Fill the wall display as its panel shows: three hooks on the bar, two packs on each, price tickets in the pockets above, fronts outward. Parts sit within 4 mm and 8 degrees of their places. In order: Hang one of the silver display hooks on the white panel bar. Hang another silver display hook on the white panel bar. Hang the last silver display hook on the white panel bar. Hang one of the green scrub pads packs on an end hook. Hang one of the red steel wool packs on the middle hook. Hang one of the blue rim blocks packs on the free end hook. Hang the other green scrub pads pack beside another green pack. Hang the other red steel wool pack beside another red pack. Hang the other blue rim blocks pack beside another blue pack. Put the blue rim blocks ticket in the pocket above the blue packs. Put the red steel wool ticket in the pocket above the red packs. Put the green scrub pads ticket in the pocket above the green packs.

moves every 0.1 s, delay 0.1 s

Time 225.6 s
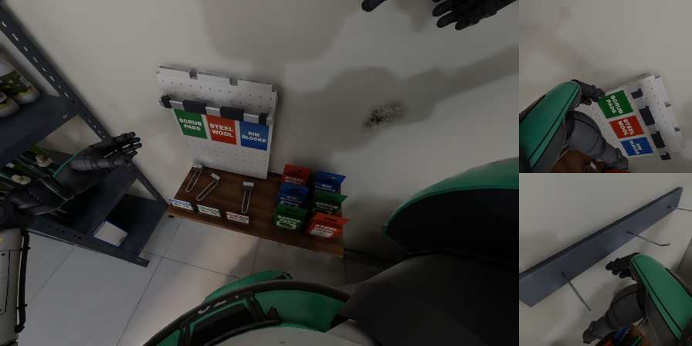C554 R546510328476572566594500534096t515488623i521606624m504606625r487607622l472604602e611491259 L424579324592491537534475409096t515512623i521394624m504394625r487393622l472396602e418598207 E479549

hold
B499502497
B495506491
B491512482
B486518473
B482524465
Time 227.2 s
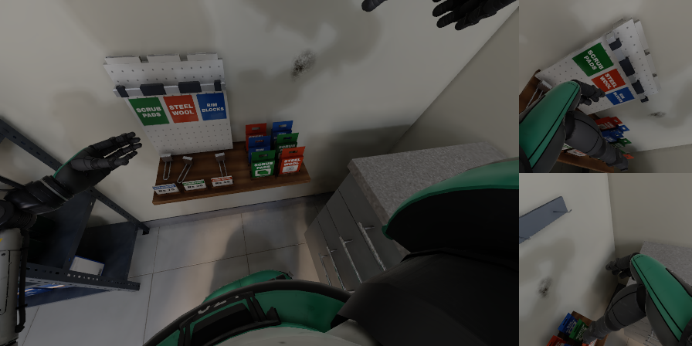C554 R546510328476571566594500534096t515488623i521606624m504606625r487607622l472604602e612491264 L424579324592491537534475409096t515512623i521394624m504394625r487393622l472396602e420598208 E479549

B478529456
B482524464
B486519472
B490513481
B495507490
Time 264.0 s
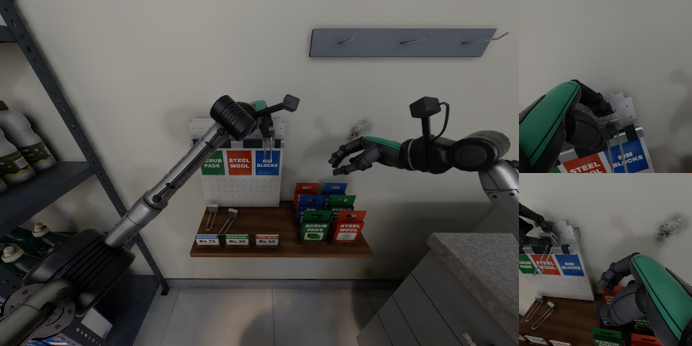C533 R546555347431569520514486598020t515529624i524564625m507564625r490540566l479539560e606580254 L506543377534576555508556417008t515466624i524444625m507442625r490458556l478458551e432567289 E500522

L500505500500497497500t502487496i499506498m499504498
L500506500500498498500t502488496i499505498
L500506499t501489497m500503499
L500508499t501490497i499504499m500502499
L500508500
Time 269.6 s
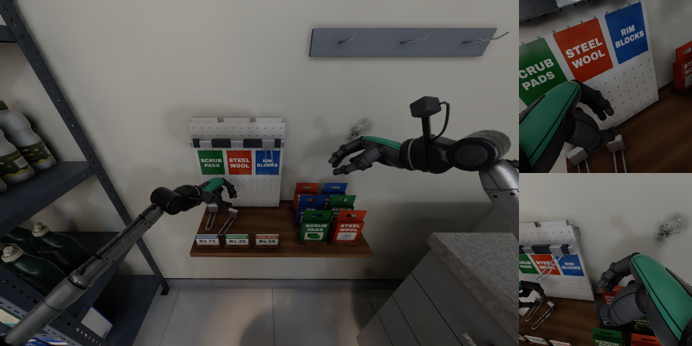C533 R546554347431569520514486598020t515529624i524564625m507564625r490540566l479539560e606580254 L474606368545585527479539410017t515469625i523437626m506437626r490460566l479461559e406588261 E500522

L499516505
hold
L500500500
hold
L500501500t500502500i500498500m500498500
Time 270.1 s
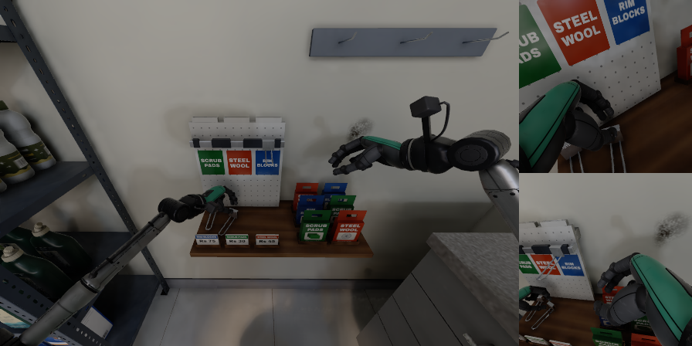C533 R546554347431569520514486598020t515529624i524564625m507564625r490540566l479539560e606580254 L474612370545585527479539410017t515469625i523437626m506437626r490460566l479461559e407588261 E500522

L500510502t500504500i500496500m500496500
L500520505
L500523506
L499519505
L499511502
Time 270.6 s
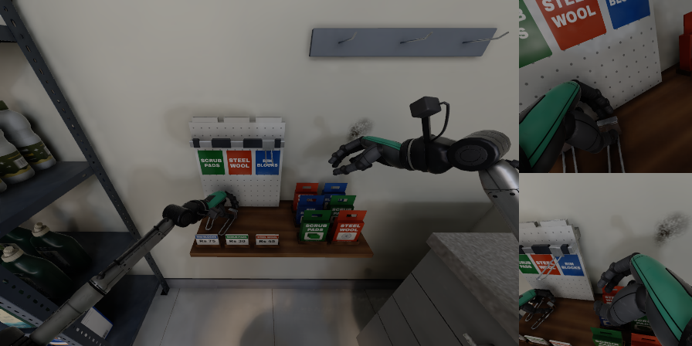C533 R546555347431569520514486598020t515529624i524564625m507564625r490540566l479539560e606580254 L474620372545585527479539410025t515473625i524433626m506433626r490460566l479461559e409589262 E500522

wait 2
Lt500501500
Lt500496500i500504500m500504500
L500500500t500494500i500506500m500506500
Li500507500m500506500
Lt500495500i500507500m500506500
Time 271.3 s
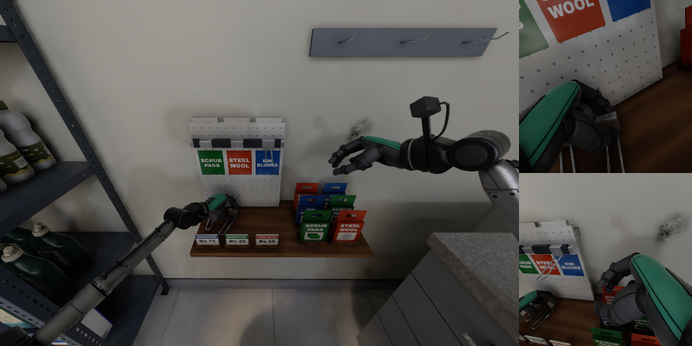C533 R546554347431569520514486598020t515529624i524564625m507564625r490540566l479539560e606580254 L474622372545585527480539410018t515470625i524436626m506436626r490460566l479461559e410590262 E500522

Lt500495499i500507499m500506499
Lt500499499i500503499m500502499
Lt501492498i499504498m500503498r500500499
Lt501485495i499507497m500506497r500500497l500500498
L500497500t502481494i498509497m499508497l501500497
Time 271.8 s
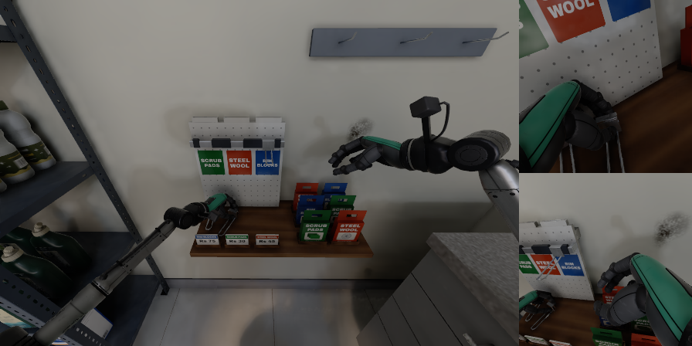C533 R546554347431569520514486598020t515529624i524564625m507564625r490540566l479539560e606580254 L474622372545585527479539410011t515467624i524442626m506441625r490460565l479461559e410590262 E500522

L500486499m499508496r500500497
L500472498r500500497l501499497
L501462497501499500500r500500497
L503457497502497500500m500506498r500500497l500500498
L506455494503494500500r500500497l500500498
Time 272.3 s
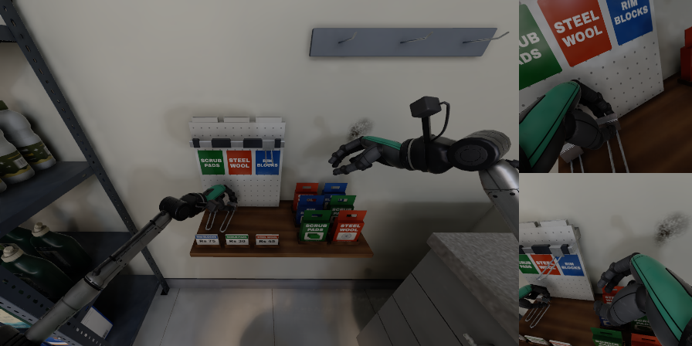C533 R546554347431569520514486598020t515529624i524564625m507564625r490540566l479539560e606580254 L474610372544585529481540411008t515466624i523443625m506443624r490460560l479460555e408588262 E500522

L509453492505491499500
L511452492507489499500
L512451492507488499500r500499498l500499498
L512451492507488499500
L510450493506490499500
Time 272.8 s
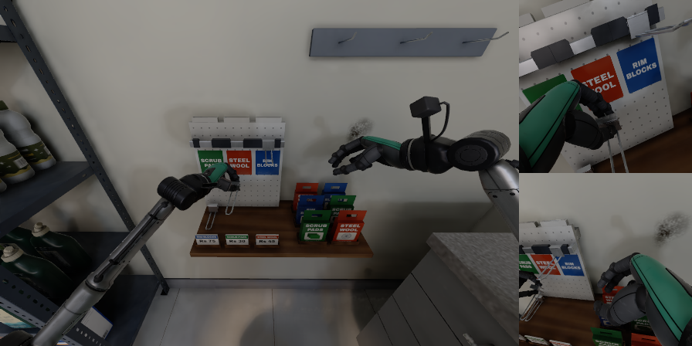C533 R546554347431569520514486598020t515529624i524564625m507564625r490540566l479539560e606580254 L479584368539580545498550413008t515466624i523443625m506442625r490459557l479460552e413591262 E500522

L508450495505493500500r499499499l500499499
L505450497503495500500e510487521
L503449499e507481524
L501448501501499500500r500498499e507477525
L501448502
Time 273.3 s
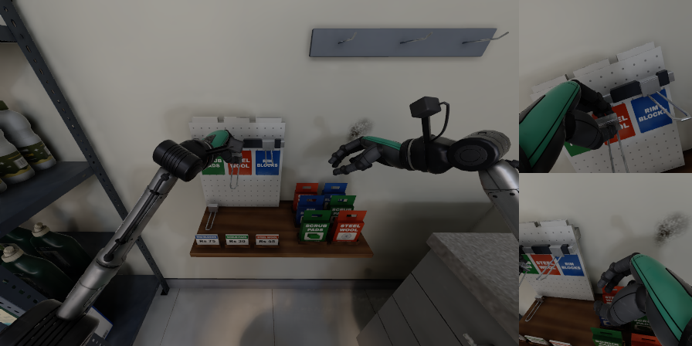C533 R546555347431569520514486598020t515529624i524564625m507564625r490540566l479539560e606580254 L482557367534577554507555417008t515466624i523443625m506442625r490458556l478459551e420588271 E500522

L500452505
L500468516
L500485526
L500503522
L499514511
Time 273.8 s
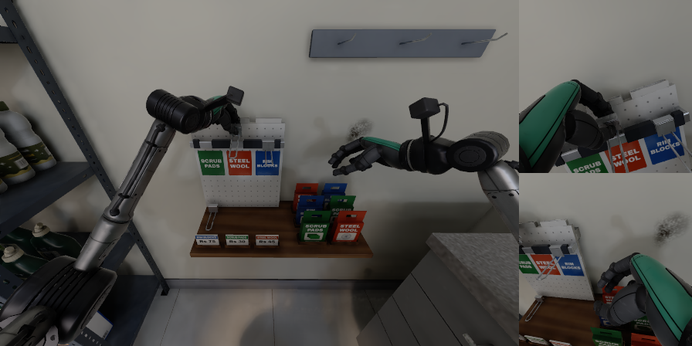C533 R546555347431569520514486598020t515529624i524564625m507564625r490540566l479539560e606580254 L482540375534577554507555417008t515466624i523443625m506442625r490457555l478458550e425576282 E500522

L499513503
hold
hold
hold
L499501501500500499500
L499503501500500497500t502486495i499506498m500504498
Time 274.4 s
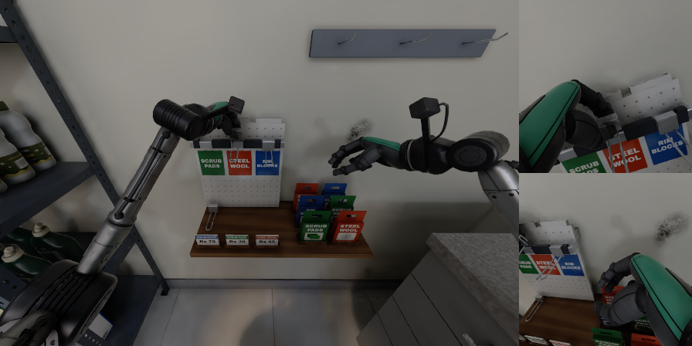C533 R546555347431569520514486598020t515529624i524564625m507564625r490540566l479539560e606580254 L482544377534577555507556417008t515466624i523443625m506442625r490457555l478458550e425577281 E500522

L499505501t501487496i500505499
L500506500t501488496
L499507499t501489497m499503499
L500508499t501490497i499504498
L500505504
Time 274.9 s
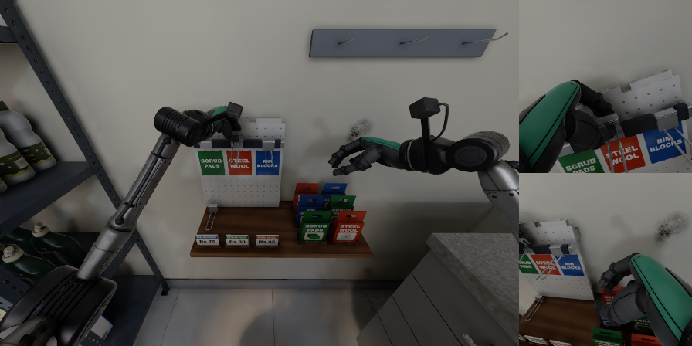C533 R546555347431569520514486598020t515529624i524564625m507564625r490540566l479539560e606580254 L481547377536576555509555417009t515466624i524443626m506442625r490457555l478458550e424579280 E500522

L500502509m500503499
L500500509
L500500507t501490497m500502499
L500501506
Lm500501500
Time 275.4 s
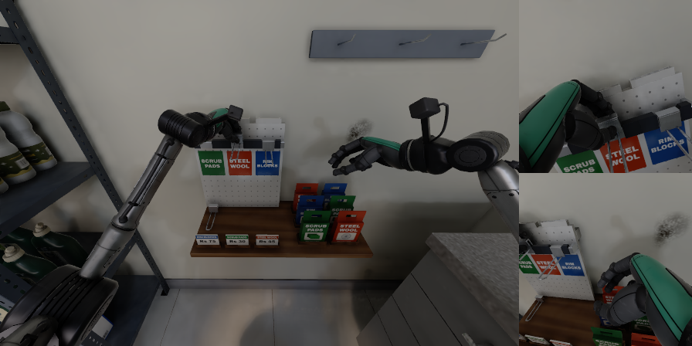C533 R546555347431569520514485598020t515529624i524564625m507564625r490540566l479539560e606580254 L481548380536576554509555417011t515468625i524442625m506442625r490457555l478458550e425579281 E500522

Li499504499
hold
hold
L500504504
L500507504
